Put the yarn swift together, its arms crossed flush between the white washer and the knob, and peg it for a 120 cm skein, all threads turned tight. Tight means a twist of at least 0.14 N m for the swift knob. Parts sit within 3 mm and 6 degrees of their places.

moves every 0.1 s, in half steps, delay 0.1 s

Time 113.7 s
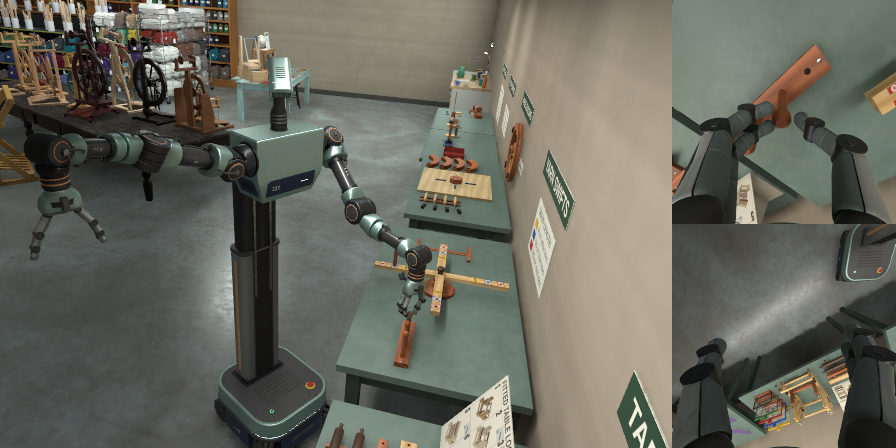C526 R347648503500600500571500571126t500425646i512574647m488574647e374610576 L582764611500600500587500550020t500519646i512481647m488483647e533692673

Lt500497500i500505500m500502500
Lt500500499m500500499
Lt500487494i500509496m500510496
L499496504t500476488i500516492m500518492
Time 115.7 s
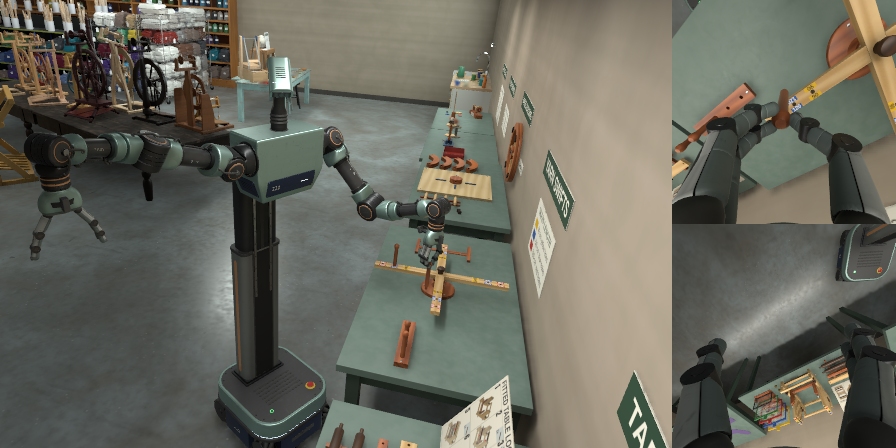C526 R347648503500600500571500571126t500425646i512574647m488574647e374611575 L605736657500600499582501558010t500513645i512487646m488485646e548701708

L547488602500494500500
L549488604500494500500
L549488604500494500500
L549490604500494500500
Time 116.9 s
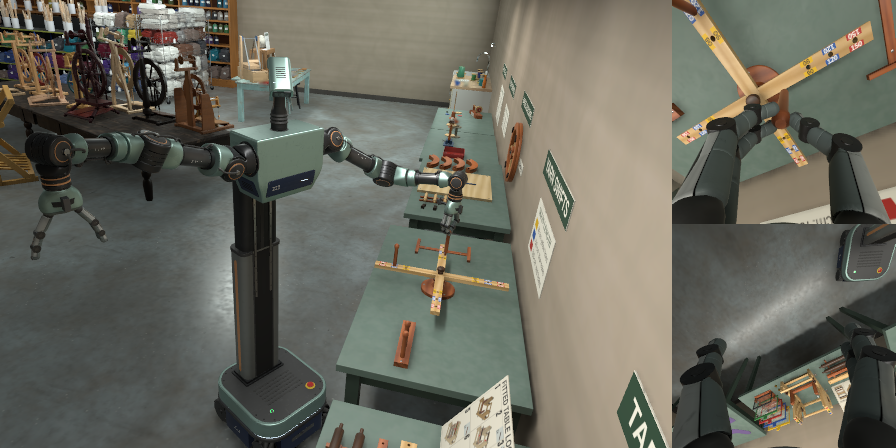C526 R347648504500600500571500571126t500425646i512574647m488574647e374611575 L637732721500600499574501568010t500513645i512487646m488485646e563679749

L542522588502494498500
L535530577500494498500t500476487i500519491m500523489
L520534548t500473485i500521490m500525488
L509528520t500472483i500522489m500526487
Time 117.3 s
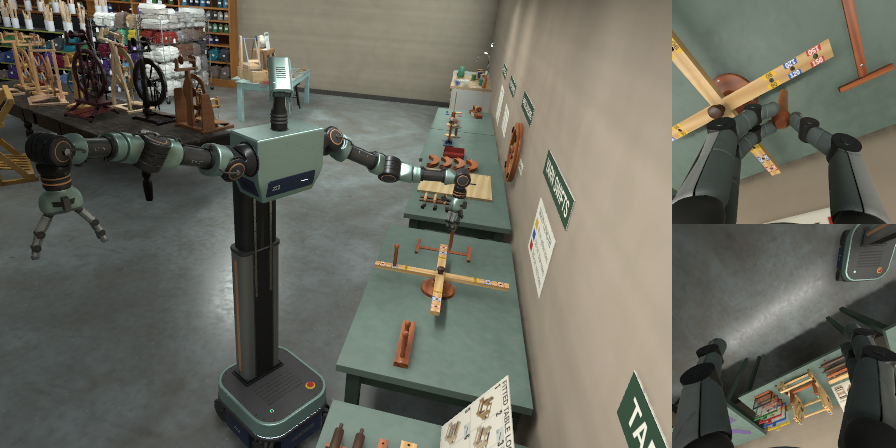C526 R348648504500600500571500571126t500425646i512574647m488574647e374611575 L647736740500600499571501570010t500513645i512487646m488486646e568673746

L501516504502500500500
Lt500477488i500518492m500522490
Lt500481491i500515494m500520492
hold
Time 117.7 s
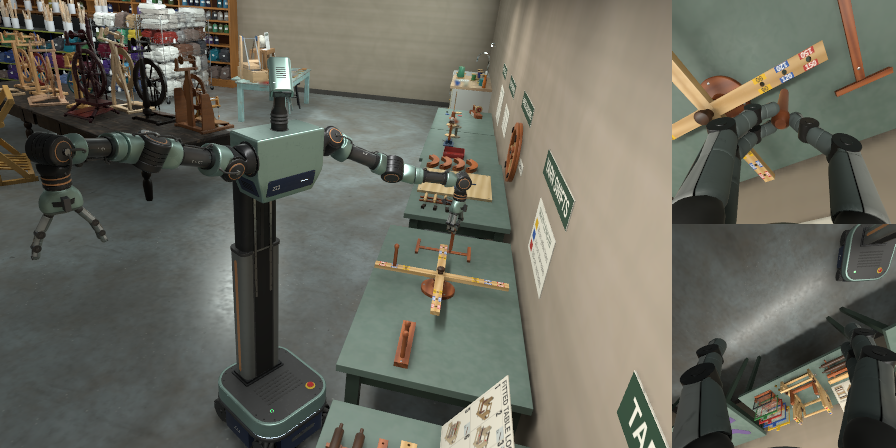C526 R348648503500600500571500571126t500425646i512574647m488574647e374611575 L648740742500600499571500571010t500513645i512487646m488485646e569672743

hold
hold
hold
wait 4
L495500507
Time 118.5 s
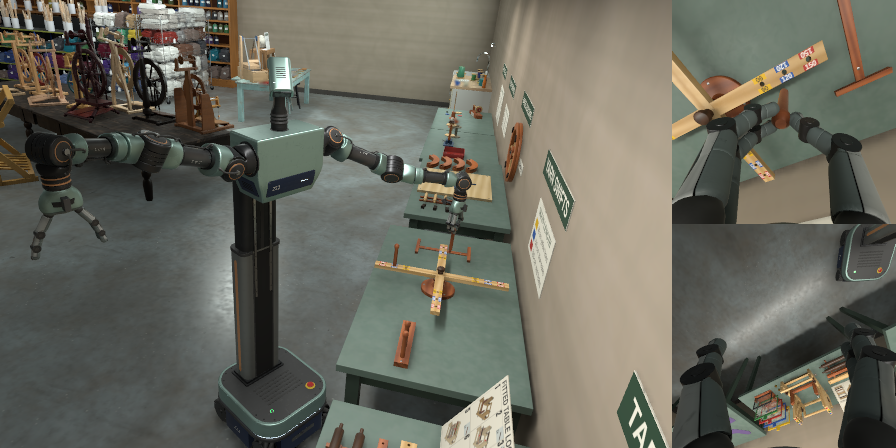C526 R347648503500600500571500571126t500425646i512574647m488574647e374611575 L648740742500600500571500571010t500513645i512487646m488485647e569672743

L488502512
L480504519
L474506524
L474508524
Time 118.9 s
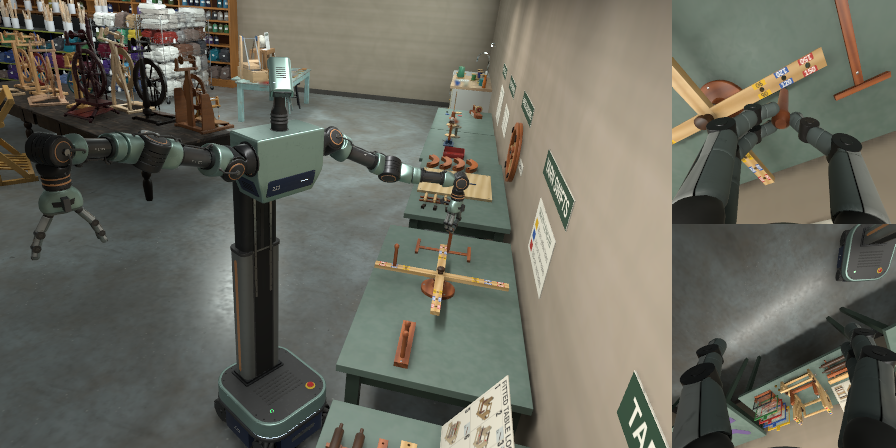C526 R348648503500600500571500571126t500425646i512574647m488574647e374611575 L646741745500600500571500571010t500513645i512487646m488485647e567674747

L476510520
L486512512498500500500
L493512503
L498510500
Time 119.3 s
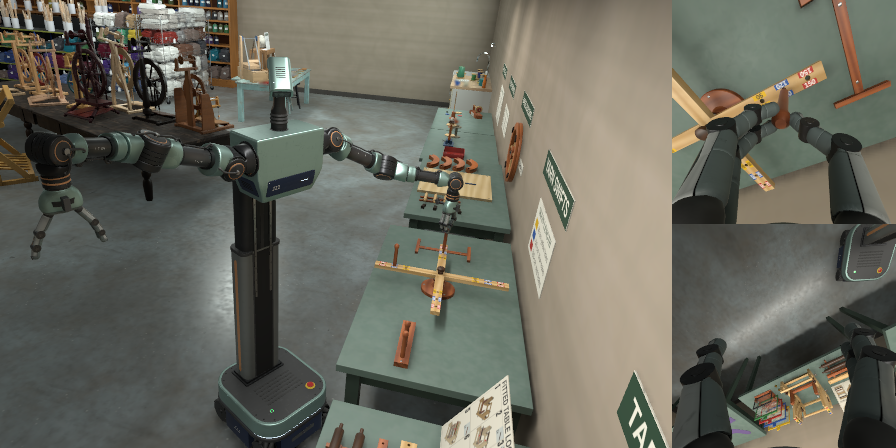C526 R347648504500600500571500571126t500425646i512574647m488574647e374611575 L642744748500600499571500571010t500513645i512487646m488485647e563675755

L500508500
L500504502
hold
hold
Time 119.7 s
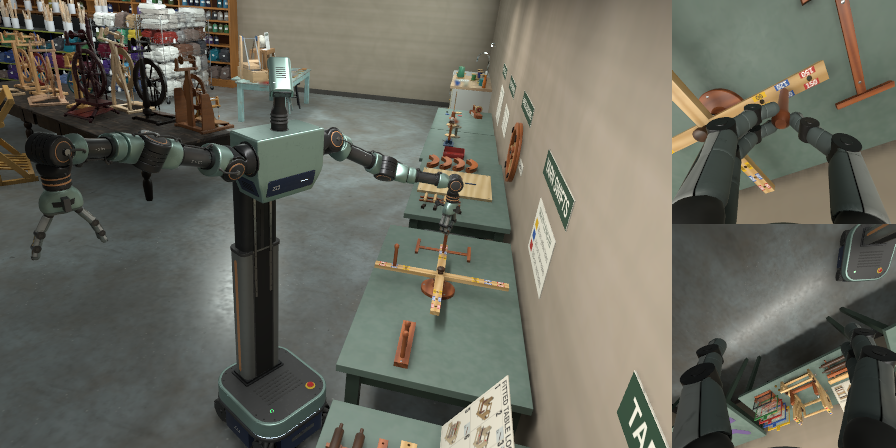C526 R348648503500600500571500571126t500425646i512574647m488574647e374611575 L642745748500600499571501571010t500513645i512487646m488485647e563676754

hold
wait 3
L498500502
L496500499
hold
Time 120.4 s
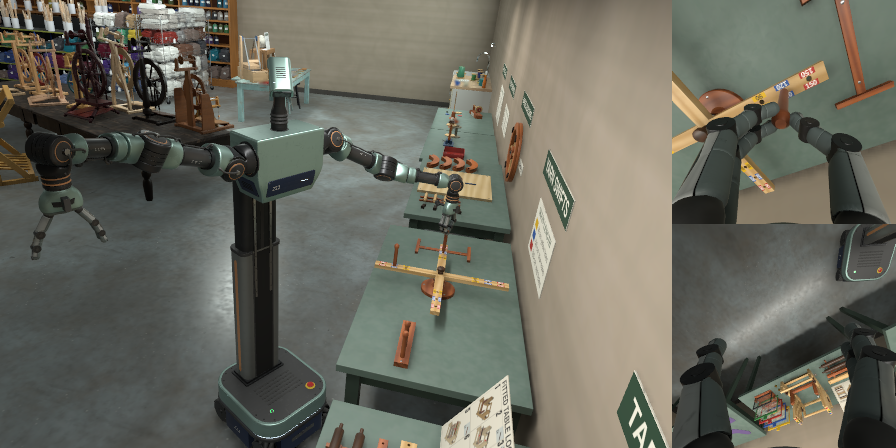C526 R348648503500600500571500571126t500425646i512574647m488574647e374611575 L642745748500600499571500571010t500513645i512487646m488485647e563676754

hold
Lm500520491
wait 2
L500504502
L500508502
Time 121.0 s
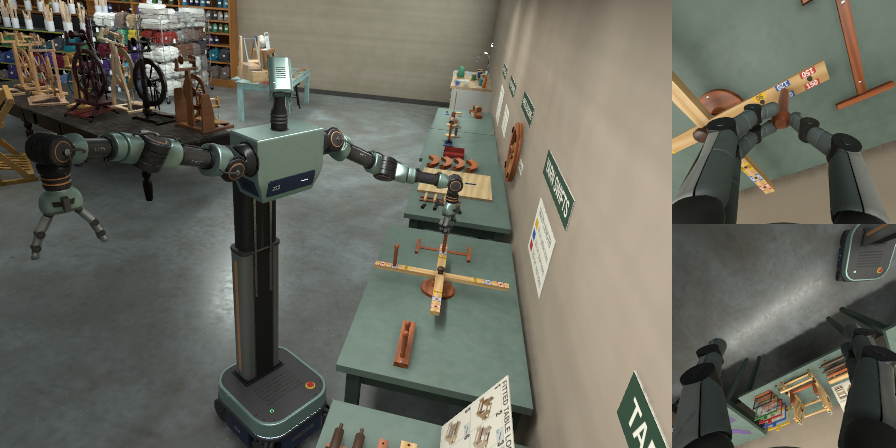C526 R347648503500600500571500571126t500425646i512574647m488574647e374611575 L642746748500600499571500571010t500513645i512487646m488485647e563676754

L498510502
L498510502t500485493i500511495m500516493
Lt500495498i500504499m500506498
Lt500501500i500499500m500499500
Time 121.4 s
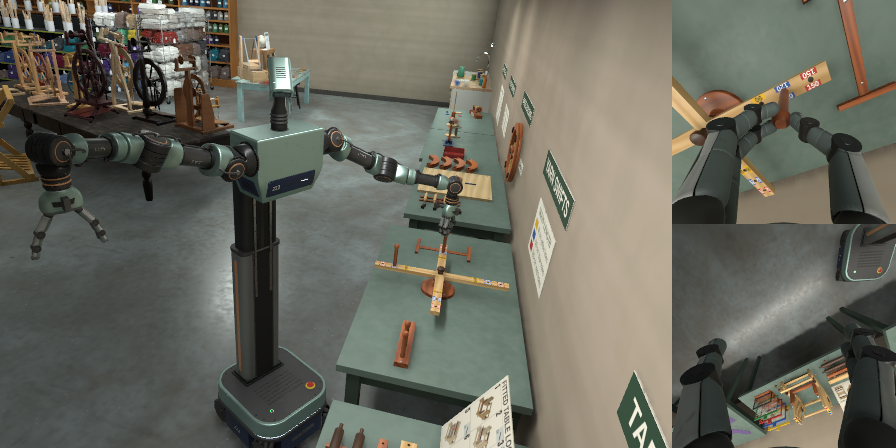C526 R347648503500600500571500571126t500425646i512574647m488574647e374611575 L642748748500600499571500571011t500514645i512487646m488485647e563676753

L500496502t500502500i500498500m500498500
Lt500503500i500497500m500497500
Lt500503500i500496500m500496500
Lt500510500i500489500m500490500
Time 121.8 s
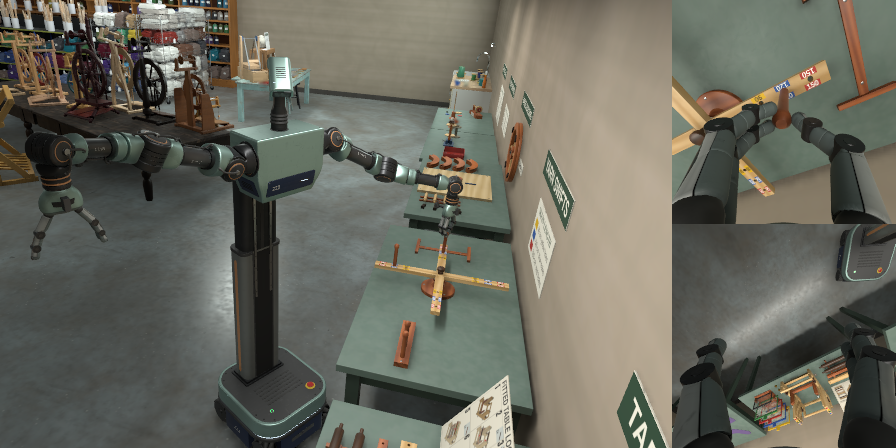C526 R347648503500600500571500571126t500425646i512574647m488574647e374611575 L642748748500600499571500571017t500517645i512484646m488482647e563676753

Li500491500m500492500
hold
Lm500499499
hold
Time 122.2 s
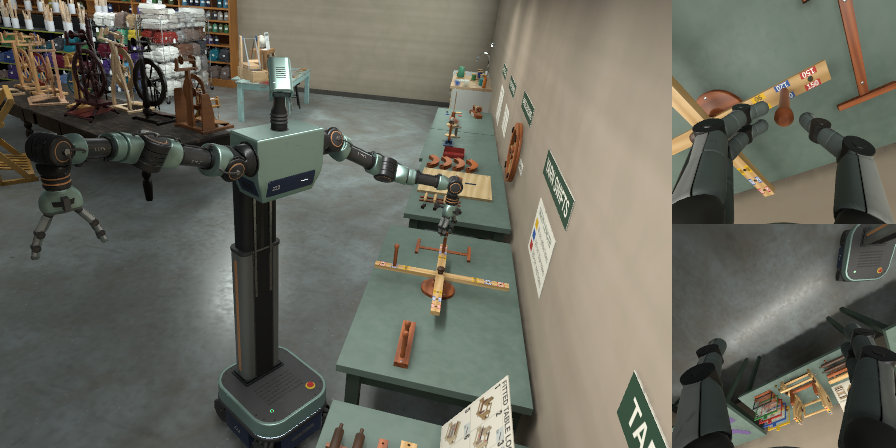C526 R347648503500600500571500571126t500425646i512574647m488574647e374611575 L642748748500600499571500571034t500526645i512475646m488474647e563676753

hold
hold
L498488502
L498474502
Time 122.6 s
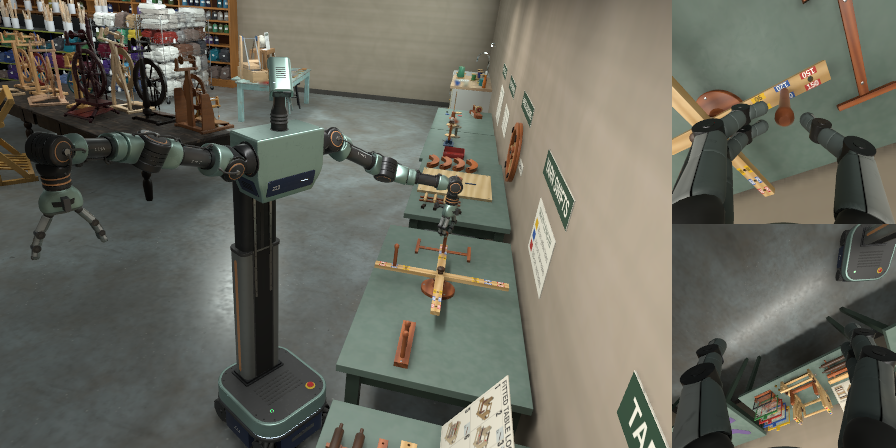C526 R347648503500600500571500571126t500425646i512574647m488574647e374611575 L642748748500600499571500571035t500527645i512475646m488475646e563676753

L498456502
L498444502
L498450502
L498466502
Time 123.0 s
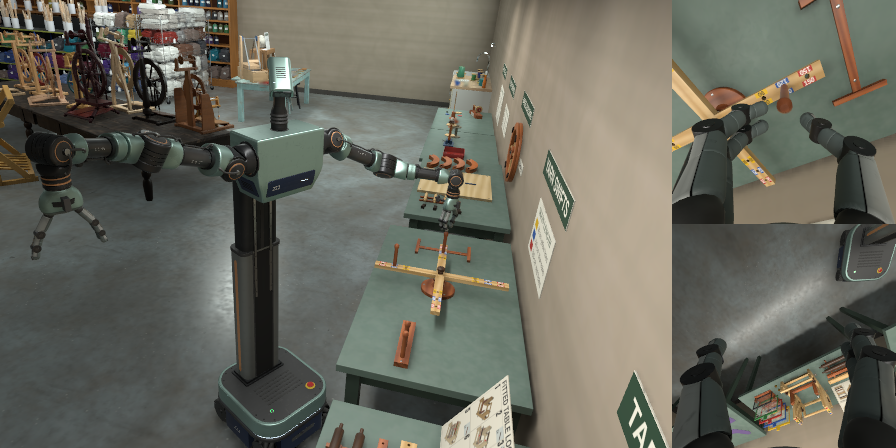C526 R347648504500600500571500571126t500425646i512574647m488574647e374611575 L642738747500600499571500571035t500527645i512475646m488475646e563674757

L500482502
hold
hold
L498500502
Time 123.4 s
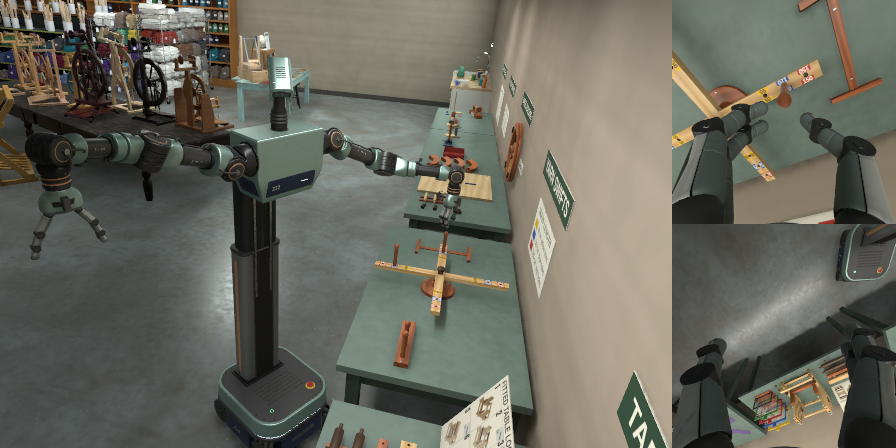C526 R347648503500600500571500571126t500425646i512574647m488574647e374611575 L642735747500600499571500571035t500527645i512475646m488475646e563672758

B500500499
B503504490
B508512475
B513521457
